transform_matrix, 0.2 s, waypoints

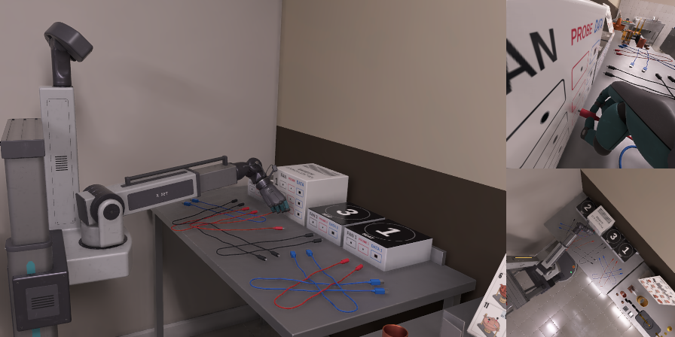R 778 46 30, 46 8 -88, 6 -100 -6, 0, tips 18 36 104, 19 58 103, 7 32 70, -8 29 64, -17 31 56. Base. Camera -127 -1646 683, 40 89 -24, 92 -40 3
matrix: 0.885 0.063 0.462 0.778 0.029 -0.996 0.080 0.046 0.465 -0.058 -0.883 0.030; gripper: 0.000; thumb: 0.018 0.036 0.104; index: 0.019 0.058 0.103; middle: 0.007 0.032 0.070; ring: -0.008 0.029 0.064; little: -0.017 0.031 0.056
base: 0.000 0.000 0.000

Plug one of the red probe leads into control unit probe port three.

matrix: 0.885 0.062 0.461 0.783 0.028 -0.996 0.080 0.046 0.465 -0.058 -0.884 0.030; thumb: 0.022 0.058 0.089; index: 0.024 0.038 0.087; ring: -0.008 0.029 0.063; little: -0.017 0.031 0.057
